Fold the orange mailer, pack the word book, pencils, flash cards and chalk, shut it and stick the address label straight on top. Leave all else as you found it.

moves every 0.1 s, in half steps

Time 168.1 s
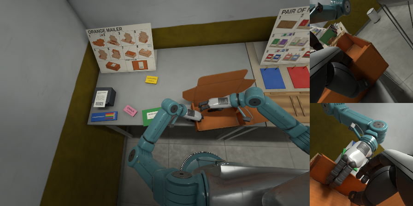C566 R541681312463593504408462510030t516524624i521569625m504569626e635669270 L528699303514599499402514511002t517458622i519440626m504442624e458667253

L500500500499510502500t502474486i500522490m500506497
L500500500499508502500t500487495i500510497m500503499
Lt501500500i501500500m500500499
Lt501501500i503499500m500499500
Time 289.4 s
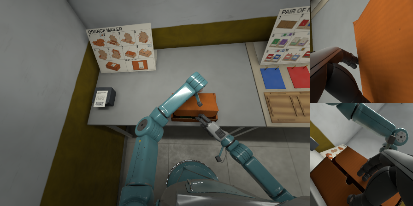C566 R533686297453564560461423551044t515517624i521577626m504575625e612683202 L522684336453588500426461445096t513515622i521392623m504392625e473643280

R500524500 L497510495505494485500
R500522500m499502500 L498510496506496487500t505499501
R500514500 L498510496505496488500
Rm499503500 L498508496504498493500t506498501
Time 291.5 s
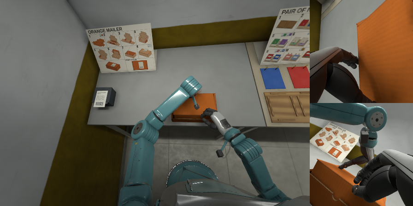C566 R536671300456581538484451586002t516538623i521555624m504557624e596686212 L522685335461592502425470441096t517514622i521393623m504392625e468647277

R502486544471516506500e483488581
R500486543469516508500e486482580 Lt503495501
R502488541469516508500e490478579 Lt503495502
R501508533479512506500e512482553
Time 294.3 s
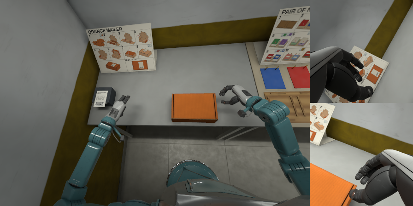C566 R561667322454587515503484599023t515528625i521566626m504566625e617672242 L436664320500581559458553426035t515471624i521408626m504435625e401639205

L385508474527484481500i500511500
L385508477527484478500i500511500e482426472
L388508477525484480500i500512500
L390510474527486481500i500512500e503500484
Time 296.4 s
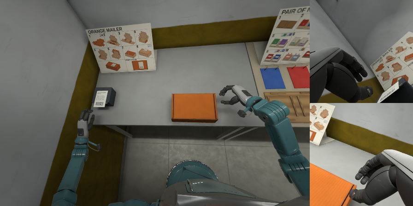C566 R561667322454587515503484599023t515528625i521566626m504566625e617672242 L383676313504547588498588453022t515472624i521435625m504435625e400634204

L500576540e528576553
L505568544e535576554
L507544551e528552556
L503516555e520528554
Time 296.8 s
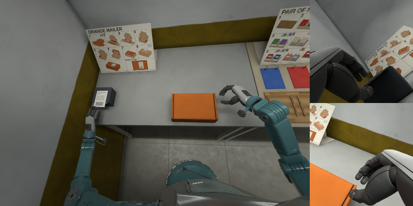C566 R561667322454587515503484599023t515528625i521566626m504566625e617671242 L384687323504546588498589454022t515472624i521435625m504435625e406648216

L501502554
L502498547
L501498527
hold
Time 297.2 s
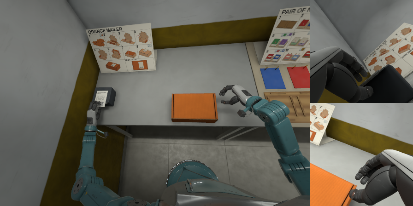C566 R561667322454587515503484599023t515528625i521566626m504566625e617671242 L384687331504547588498588453022t515472624i521435625m504435625e409651225

L500500500
Lt500497500i500503500m500504500
Lt500496500i500504500m500505500
Lm500505500
L500500500500502500500t500497501i500504501m500505500
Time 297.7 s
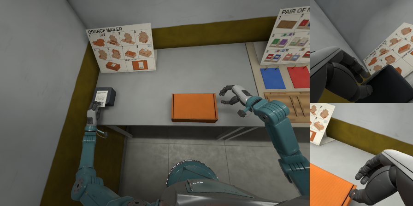C566 R561667322454587515503484599023t515528625i521566626m504566625e617671242 L384687331504547588498588453015t515469624i521438625m504439625e409651225

Lt500497501i500504501m500505500
Lt500496500i500505500m500505500
Lt500494500i500507500m500506500
Lt500494500i500507500m500501500
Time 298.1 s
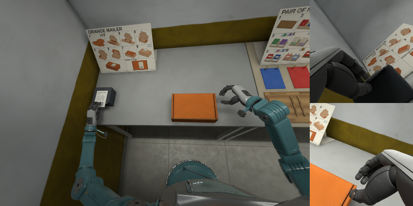C566 R561667322454587515503484599023t515528625i521566626m504566625e617671242 L384687331504547588498588453005t515464625i521444626m504444626e409651225

Lt500495500i500506499m500500499
Lt500494500i500502499
Lt500493497i499508497m500505498
Lt501487495i499514495m500507498
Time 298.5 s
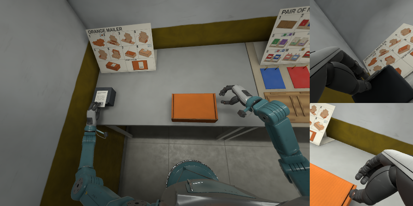C566 R561667322454587515503484599023t515528625i521566626m504566625e617671242 L384687331504547588498588453001t515460625i521444627m504444625e409651225

Lt502482492i498519493m500510497
hold
hold
hold
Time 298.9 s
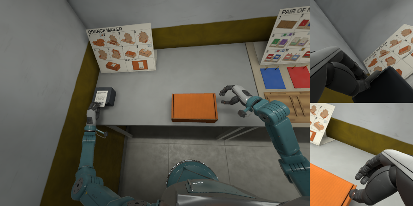C566 R561667322454587515503484599023t515528625i521566626m504566625e617671242 L384686331505546589498589454000t515459624i520447626m503447626e409651225

L498502499i500516493m501507496
L499488502
L499470504
L499450507
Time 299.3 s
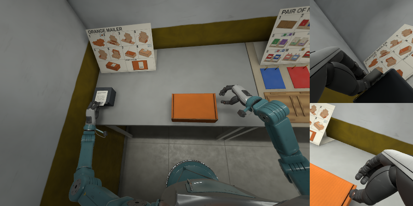C566 R561667322454587515503484599023t515528625i521566626m504566625e617671242 L384684332504547588498588453000t515459624i520449626m504448625e407649224

L499436510
L501426508
L499422507
L499418504
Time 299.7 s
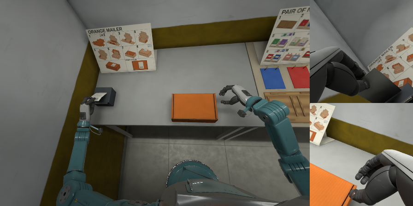C566 R561667322454587515503484599023t515528625i521566626m504566625e617671242 L384669333504547588498588453000t515458624i520449626m504448625e402641219

L500428503
L503458503
hold
hold
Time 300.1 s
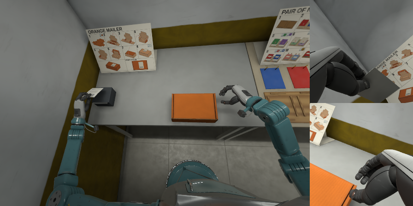C566 R561667322454587515503484599023t515528625i521566626m504566625e617671242 L384659334504547588498588453000t515458624i520449626m504448625e400635217

hold
hold
B499494500
B496480500
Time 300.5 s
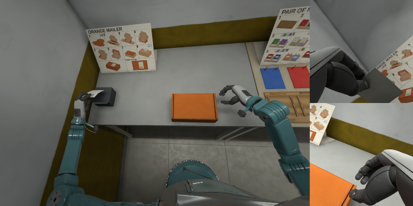C566 R561667322454587515503484599023t515528625i521566626m504566625e618671242 L385659334505547588498588453000t515458624i520449626m504448625e401635217

B493466500
B491457500
B491458500
B493468500
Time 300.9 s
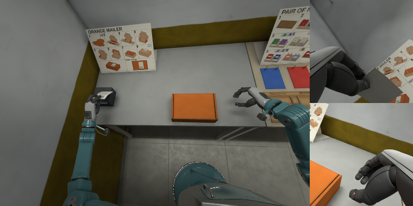C566 R579667318454587515503484599023t515528625i521566626m504566625e634671237 L402659329504547588498588453000t515458624i520449626m504448625e417635213

B497484500
L494504500
hold
hold
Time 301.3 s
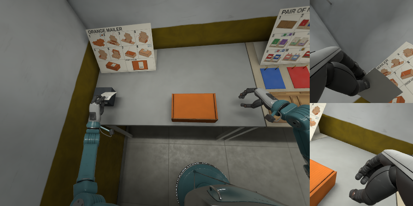C566 R582667317454587515503484599023t515528625i521566626m504566625e639671236 L406659328504547588498588453000t515458624i520449626m504448625e421635212

hold
hold
hold
hold
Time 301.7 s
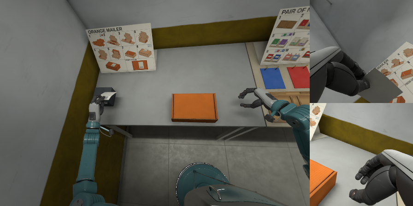C566 R582667317454587515503484599023t515528625i521566626m504566625e638671236 L406659328504547588498588453000t515458624i520449626m504448625e421635212

hold
hold
Le507520495
Le515538489
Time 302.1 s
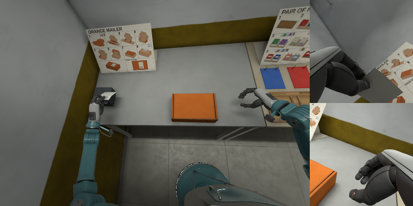C566 R582667317454587515503484599023t515528625i521566626m504566625e638671236 L406659328505547588498588453000t515458624i520449626m504448625e422636211

Le517542493
Le517538496
Lt501484493e517536499
Le518536500
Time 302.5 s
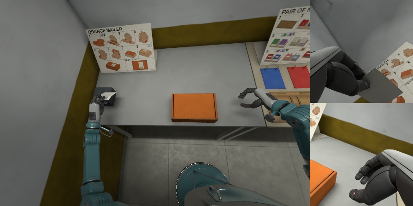C566 R582667317454587515503484599023t515528625i521566626m504566625e638671236 L406659328504547588498588453000t515458624i520449626m504448625e425644210

Le517534502
Le519532503
Le520530504
Le520530507
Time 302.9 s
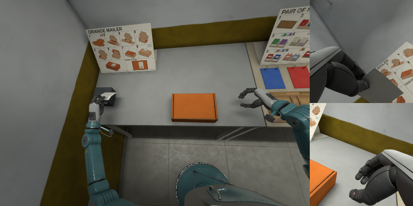C566 R582667317454587515503484599023t515528625i521566626m504566625e638671236 L406659328504547588498588453000t515459623i520449626m504448625e429651211

Le522530508
Le523532510
Le525530514
L503500500e527530515
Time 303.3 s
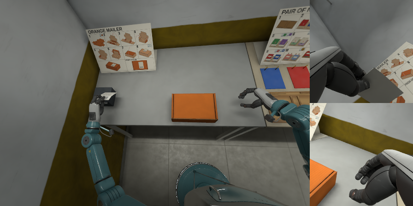C566 R582667317454587515503484599023t515528625i521566626m504566625e638671236 L406659328504547588498588453000t515459623i520449626m504448625e434658213

L534500498e526530494
L579500494e523530464
L609498491
L615498489
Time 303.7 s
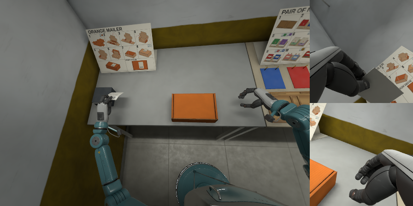C566 R582667317454587515503484599023t515528625i521566626m504566625e638671236 L419659327504547588498588453000t514459623i520449626m504448625e439663207

L614498490
L614498490
L614498490
L614500490
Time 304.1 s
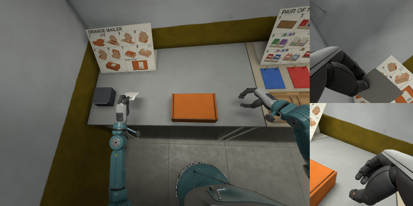C566 R582667317454587515503484599023t515528625i521566626m504566625e638671236 L444658325504547588498588453000t514459623i520449626m504448625e440664200

R488504505 L614498490
R471508512 L614498490e502502507
R462510517 L614498490e505506515
R459510517 L613500489e514516523
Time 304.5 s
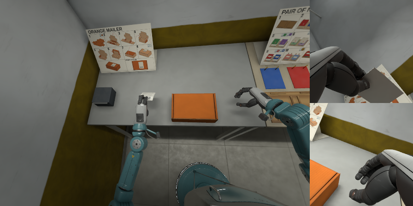C566 R578668319454587515503484599023t515528625i521566626m504566625e635672238 L468658323504547588498588453000t514459623i520449626m504448625e441665201

R459510517 L614502490e528528529
R459508517 L614504490e542536531
R457510519 L614508490500500500500e556542530
R459510517e477492517 L614512490e568546525
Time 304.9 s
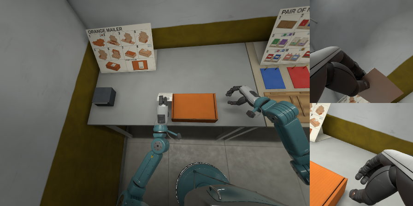C566 R569670323454587515503484599023t515528625i521566626m504566625e628671242 L492659320504547588498588453000t514459623i520449626m504448625e449672208

R459510517e490486521 L614516490e578546520
R459510517e496482526 L613518489e586542514
R460510518e496480526 L611522490e590538509
R462510517500498500500e496480526 L610522489e591530508
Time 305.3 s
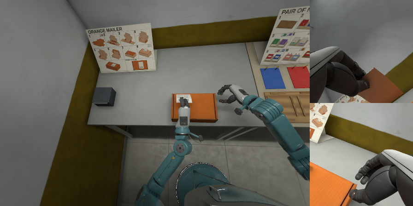C566 R560673327454587515503484599023t515528625i521566626m504566625e626668247 L516663318503547588499588453000t514459623i520449626m504448625e468682211

R471506512e497486519 L580514493
R488502505 L535506496
hold
hold
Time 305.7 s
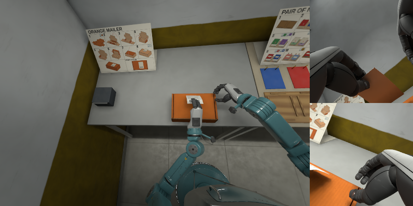C566 R556673328454587515502484599023t515528625i521566626m504566625e625666250 L526665317504547588498588453000t514459623i520449626m504448625e476684212

hold
hold
hold
L497502500
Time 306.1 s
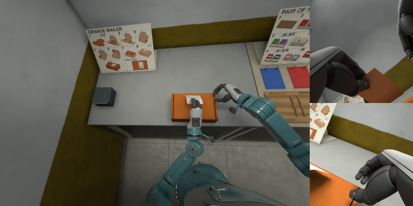C566 R556673328454587515502484599023t515528625i521566626m504566625e626666250 L526665317504547588498588453000t514459623i520449626m504448625e476684212

hold
hold
hold
L503512503
L507524504501502498500
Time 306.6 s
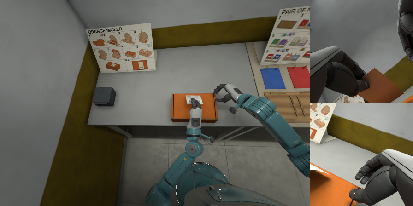C566 R556673328454587515502484599023t515528625i521566626m504566625e626666250 L526666317504547588498588453000t514459623i520449626m504448625e476684211

L507534498
L504540490
L500542482
L498542477
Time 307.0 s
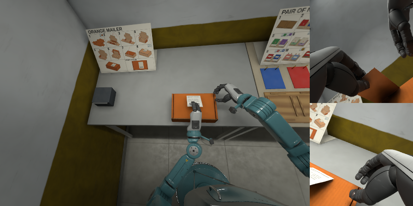C566 R556673328454587515502484599023t515528625i521566626m504566625e626666250 L527674315505547588499588453000t514459623i520449626m504448625e477685207

L499542480
L499540483
L498526490
L500510497
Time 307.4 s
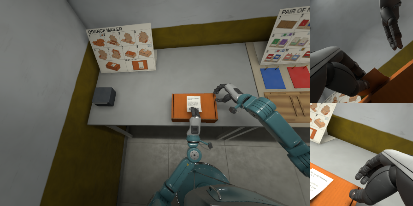C566 R556673328454587515502484599023t515528625i521566626m504566625e626666250 L527681312505547588498588453000t514459623i520449626m504448625e476684203

hold
hold
hold
hold
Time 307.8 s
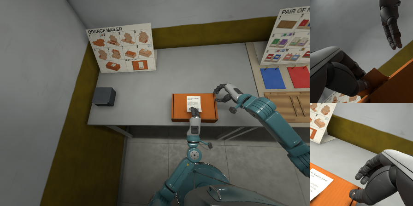C566 R556673328454587515502484599023t515528625i521566626m504566625e626666250 L527682312505547588498588453000t514459623i520449626m504448625e476684203

R461508506504500501500t500505500i500494500m500495500e488490514
R420516510508500499500e460488521
R400518512510498498500t500505500i500494500m500495500
R403520511508498499500t500504499i500497499m500499500
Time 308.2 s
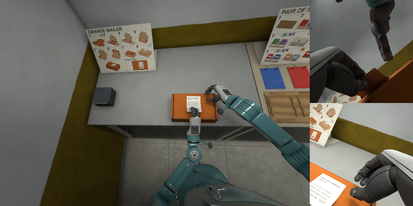C566 R543676330454587518501480598014t516532625i521560626m504561625e618664253 L527682312505547588499588453000t514459623i520449626m504448625e477684203

R420526510510498501500t501514496i499491497m500495498
R439536506507498501500t500503499i500497499m500499499
R466540502t500508497i500494498m500497499
R489534501503500500500t499494502i501504502m500500501 Lt501488496i500511496m501504498
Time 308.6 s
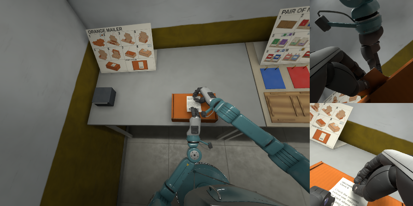C566 R530682332454586521500476597002t516540623i521555624m504559624e607665252 L527682312505547588499588453000t514459623i520449626m504448625e477684203

R500522500t500501500i500501500m500499500 L500498500t500496499i500504499m500501500
Rt501507498i499496499m500499500 L500496500t500501500i499500500m500499500
Rt499495502i500503501m500502502 Lt500501500i499499500
Rt499493502 L500496500t500502500i500497500m500498500
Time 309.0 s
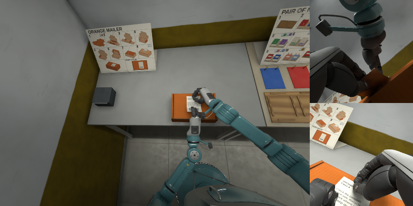C566 R529684332454585523500473596000t516542622i521555624m505557623e607665251 L527681312505547588499588453000t514461624i520449626m504447625e477684203

Rm499503504 L500496500t500502500i500493501m500497500
Rt499493502 L499496502t500505500i500490500m500493500
Rt499493502 Lt501512499i500488498m500489500
Rt499493502m499504504 Lt501513499i501489498
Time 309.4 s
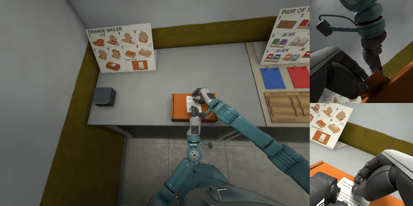C566 R529683332454585524500473596005t516538624i521559626m504557624e607665251 L527680312505547588499588453011t515467624i520442626m504440625e477684203

Lt501511499
Rt498493502m499505504 Lt500507500i501496501
Rt498493501m500506503
Rt498493501m500507503 Lt500501500
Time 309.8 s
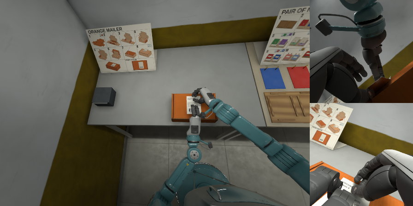C566 R529683332454585524500473596006t516536624i521559626m504556625e607665252 L527680312505546588499589454029t515478624i521434625m504435625e477684203

L500500497t500499500
Rt497492501m500508503 L501500493t500498500
L499498486t500497500
Rm499508504 L499498480t500497500
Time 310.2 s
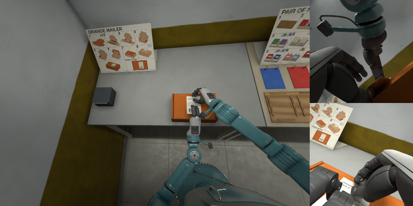C566 R529683332453585523500474596009t516535624i521559626m504559625e607665251 L527680311505546588499589454027t515477624i521434625m504435625e476684202

Rm499506503 L498498477
Rt496494502m499503502 L500498476t500498500
Rm500502501 L500498476t499498500
Rt494497501m500501500 L495494466t499498500
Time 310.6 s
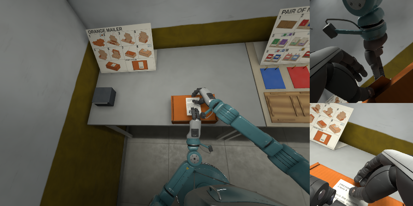C566 R529683331453585523500474597015t518531625i521559626m504563628e607665252 L526679308505546589498589454025t515475625i521434625m504434625e475684199

Rt493499500m500499499 L483492456t500498500
Rt492498500m500498499 L456488465t500498500e452480467
Rt492499500m500497499 L422482483e427470477
Rt491499500m500497499 L423482497
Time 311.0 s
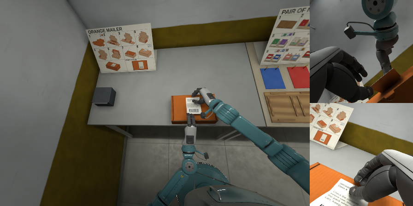C566 R529683331453585522500474597013t518532625i521559626m504562627e607665251 L517676300505547588498588453023t515472624i521434625m504434625e465680192

Rm500497499 L461490503
Rt491499500m500498499 L490498505
Rt491500500
Rt490500499
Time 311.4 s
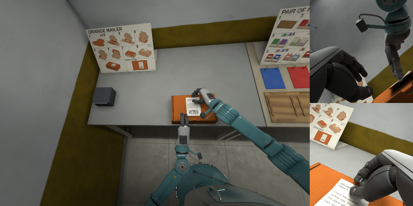C566 R529683331453585522500475597011t517533625i521559626m504559626e607665251 L512675300505547588498588453022t515472624i521434625m504434625e461678191

hold
Rt490500499
Rt489500499 L502502504
Rt489501499
